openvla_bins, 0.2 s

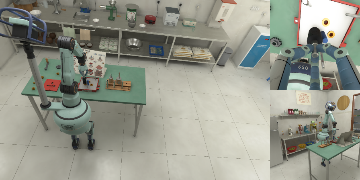R -535 -153 1812, -11 68 72, 94 31 -15, 7, tips 0 -11 146, 10 6 146, -11 6 147. Base. Camera 1437, 11 -68 -73

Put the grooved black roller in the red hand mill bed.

127 132 131 128 128 128 32 128 128 128 128 128 128 128 128 128 128 128 128
